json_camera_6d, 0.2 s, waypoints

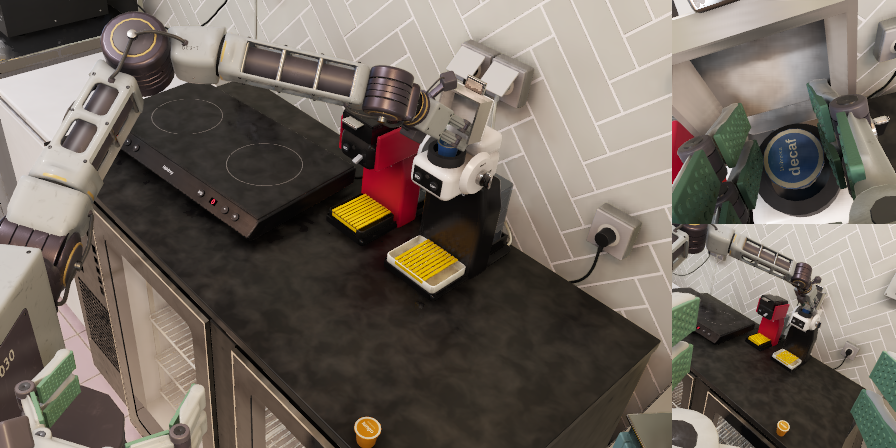R -175 142 631, 28 -52 80, 96 20 -21, 112. L 217 -175 1349, 58 15 80, 66 48 -57, 45. Camera 1961, 6 -78 -62
{"right": {"position": [-0.175, 0.142, 0.631], "rotation": [0.054, -0.828, -0.558, 0.958, 0.201, -0.206], "gripper": 0.112}, "left": {"position": [0.217, -0.175, 1.349], "rotation": [0.471, -0.864, -0.179, 0.665, 0.481, -0.572], "gripper": 0.045}}

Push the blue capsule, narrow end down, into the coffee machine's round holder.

{"right": {"position": [-0.176, 0.142, 0.631], "rotation": [0.052, -0.828, -0.559, 0.958, 0.200, -0.207], "gripper": 0.112}, "left": {"position": [0.209, -0.189, 1.328], "rotation": [0.469, -0.864, -0.182, 0.665, 0.481, -0.572], "gripper": 0.045}}
